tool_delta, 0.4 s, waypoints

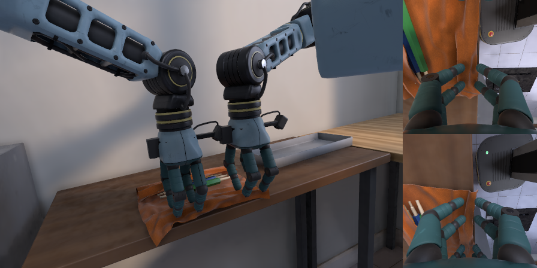R 75 187 417, 0 100 0, 37 0 -93, 17, tips 19 -17 130, 19 16 129, -19 16 129, -19 -15 129. L -49 188 372, 0 100 0, 37 0 -93, 18, tips 19 18 130, 19 -16 129, -19 -16 129, -19 16 129. Base. Camera 216, -2 18 98, 99 11 0

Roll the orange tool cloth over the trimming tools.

R500501516500500500498t500502501i500500502m500499502r500500502 L500501516500500500495t500498502i500503502m500502502r500497502 B500500500
